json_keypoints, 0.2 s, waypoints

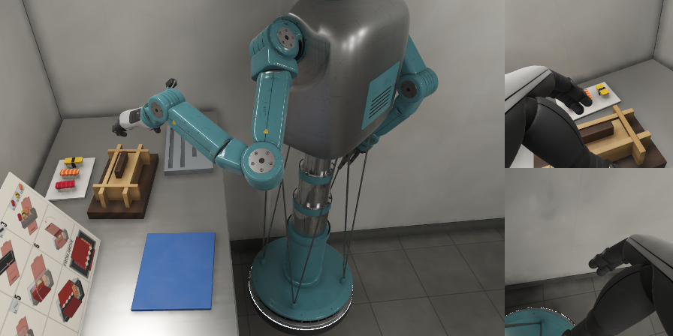R 11 -247 731, 29 42 -86, 17 -91 -38, 96, tips 15 -12 123, 21 106 124, 4 106 125. L 319 468 1125, 39 -40 -83, -73 -69 -1, 78, tips 15 0 125, 21 -93 125, 4 -93 125. Base. Camera -550 1013 1794, 49 -59 -64, -76 -65 1
{"right": {"points": [-23.8, -296.9, 834.4, 1.7, -194.1, 753.6, 21.2, -299.4, 709.0], "thumb": [15.1, -12.1, 123.1], "index": [21.2, 105.7, 124.2], "middle": [4.1, 106.3, 125.3]}, "left": {"points": [272.2, 516.2, 1224.2, 283.4, 434.3, 1124.3, 354.8, 501.6, 1125.3], "thumb": [15.1, 0.0, 124.5], "index": [21.0, -93.5, 125.0], "middle": [4.5, -92.9, 125.3]}, "base": [0.0, 0.0, 0.000]}

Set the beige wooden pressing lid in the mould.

{"done": true}
